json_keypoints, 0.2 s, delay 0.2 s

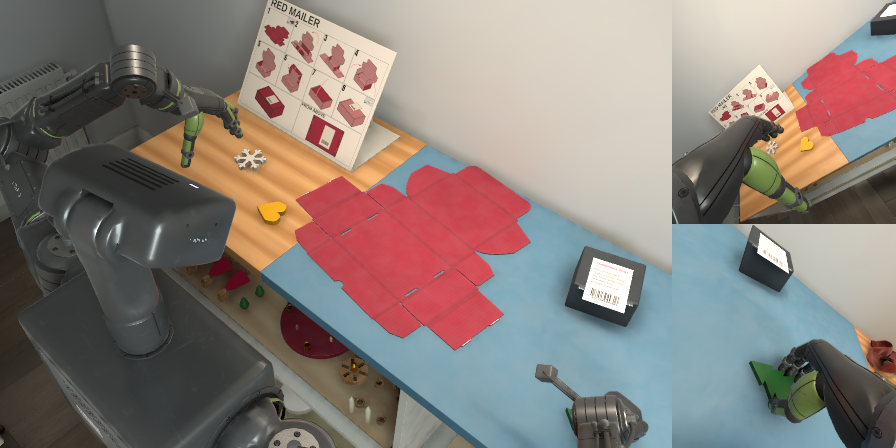R 521 -435 875, 0 1 -100, 99 -15 0, 39, tips 15 18 124, 21 72 125, 4 72 125, -12 68 122, -27 69 109. L 372 323 1168, 0 0 -100, -100 0 0, 96, tips 15 12 123, 21 -106 124, 4 -106 125, -13 -107 122, -28 -104 102. Base. Camera -141 -454 1893, 51 47 -72, 68 -74 0
{"right": {"points": [521.6, -435.7, 994.5, 491.9, -430.1, 874.7, 550.6, -439.3, 874.4], "thumb": [15.2, 17.7, 124.4], "index": [21.3, 72.0, 125.2], "middle": [4.0, 72.4, 125.1], "ring": [-12.5, 68.2, 122.0], "little": [-27.3, 68.7, 109.1]}, "left": {"points": [372.1, 323.3, 1287.8, 313.9, 323.1, 1167.9, 429.9, 323.2, 1167.7], "thumb": [15.1, 12.0, 123.1], "index": [21.1, -105.7, 124.2], "middle": [4.0, -106.2, 125.3], "ring": [-12.5, -106.9, 121.5], "little": [-28.1, -104.4, 102.2]}, "base": [0.0, 0.0, 0.000]}

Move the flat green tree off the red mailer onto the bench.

{"right": {"points": [521.6, -435.3, 993.7, 479.6, -427.8, 874.0, 562.1, -440.7, 873.4], "thumb": [14.9, 0.1, 124.5], "index": [21.3, 91.2, 125.2], "middle": [4.1, 86.6, 126.1], "ring": [-12.5, 87.8, 121.9], "little": [-28.4, 91.8, 108.1]}, "left": {"points": [372.5, 323.2, 1287.7, 314.2, 322.8, 1167.8, 430.2, 322.9, 1167.6]}, "base": [0.0, -0.2, 0.000]}
